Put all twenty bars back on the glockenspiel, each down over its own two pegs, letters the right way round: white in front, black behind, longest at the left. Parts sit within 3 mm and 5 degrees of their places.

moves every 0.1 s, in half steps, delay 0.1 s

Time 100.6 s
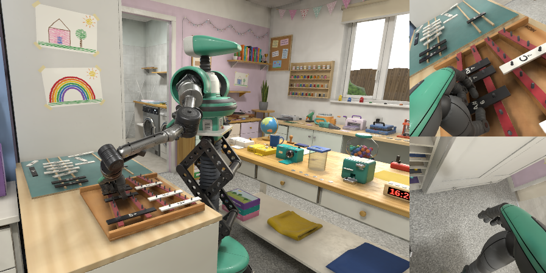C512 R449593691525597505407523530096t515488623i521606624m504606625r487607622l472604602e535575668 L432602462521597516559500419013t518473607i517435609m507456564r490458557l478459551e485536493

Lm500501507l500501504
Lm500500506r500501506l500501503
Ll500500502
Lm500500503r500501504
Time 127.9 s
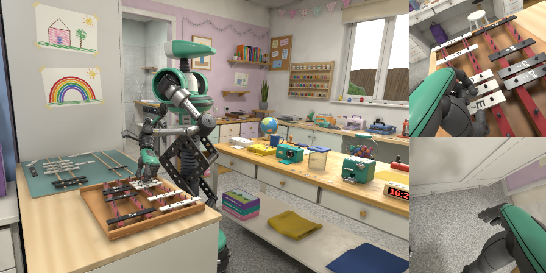C512 R416593732525597506407523528096t515488623i521606624m504606625r487607622l472604602e502575711 L440601500478595479438503578015t517474607i517432608m506457572r490459563l478460556e503553581

Lr500500502
Lm500500501r500500502
L500498500t500501500i500499500l500500501
L500486500e504492493
L498474502500502500500i500499500l501501502e508488491
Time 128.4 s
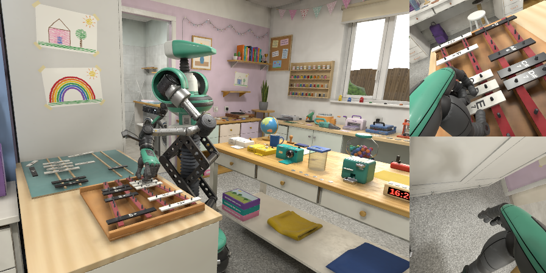C512 R416593732525597506407523528096t515488623i521606624m504606625r487607622l472604602e502575711 L440601500478595479438503578016t517475607i517432608m506457574r490460566l478460558e503553581

L485464511500514500500l501501501e513482495
L473462523500526498500e523466486
L465470530500534498500e525462487
L462482529502538498500e522470494
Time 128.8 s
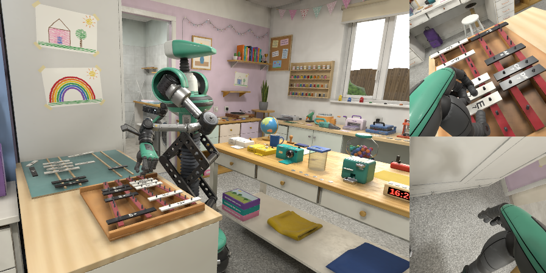C512 R416593732525597506407523528096t515488623i521606624m504606625r487607622l472604602e502575711 L437594502476595481446504584016t517475607i517431608m506457574r490460566l479461559e506549579

L462490529502538500500e517476497
L461494531500538500500e513476495
L461498531500538500500e510486500
L461496531502538500500e506490501
